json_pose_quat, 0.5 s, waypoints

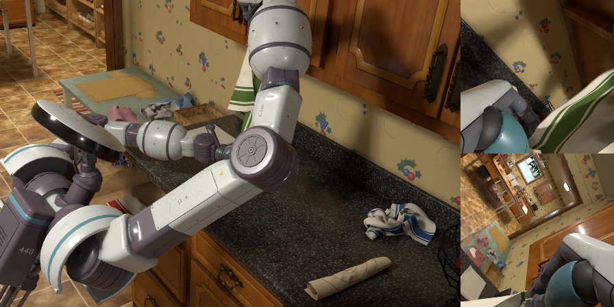R 686 -33 1558, 50 27 -82, 0 95 31, 0, tips 21 50 154, 30 63 155, 4 62 155. L 747 -42 1085, -27 -96 2, -96 27 0, 28, tips 21 -34 153, 30 -82 155, 6 -82 154. Base. Camera -305 -1171 1957, 55 68 -47, 79 -60 6
{"right": {"position": [0.686, -0.033, 1.558], "rotation": [0.255, 0.043, 0.954, 0.153], "gripper": 0.000, "thumb": [0.021, 0.050, 0.154], "index": [0.030, 0.063, 0.155], "middle": [0.004, 0.062, 0.155]}, "left": {"position": [0.747, -0.042, 1.085], "rotation": [0.572, 0.422, -0.557, 0.430], "gripper": 0.028, "thumb": [0.021, -0.034, 0.153], "index": [0.030, -0.082, 0.155], "middle": [0.006, -0.082, 0.154]}, "base": [0.000, 0.000, 0.000]}

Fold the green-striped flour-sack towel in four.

{"right": {"position": [0.686, -0.032, 1.558], "thumb": [0.025, 0.085, 0.137], "index": [0.028, 0.039, 0.143], "middle": [0.007, 0.050, 0.148]}, "left": {"position": [0.747, -0.043, 1.085], "gripper": 0.012, "thumb": [0.021, -0.042, 0.153], "index": [0.030, -0.073, 0.155], "middle": [0.006, -0.073, 0.154]}}
